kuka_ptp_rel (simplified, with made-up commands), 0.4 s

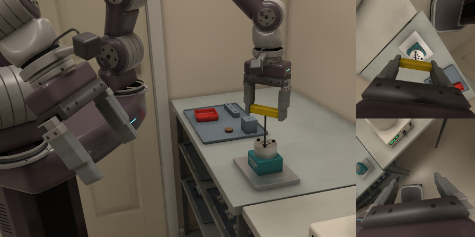R joints 27 -19 7 144 39 30 118, 321 -245 280, 47 11 -87, 8 -99 -8, 94. L joints 1 15 26 93 0 47 74, 449 196 185, -1 0 -100, -97 26 1, 75. Torso joints 697. Base. Camera 601 -594 503, -40 83 -38, 91 41 -7

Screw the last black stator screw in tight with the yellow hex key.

L: PTP_REL {A1 0.29, A2 -0.23, A3 0.23, A4 0.37, A5 -0.14, A6 -0.15, A7 -51.32}
L: GRIP(64.8)
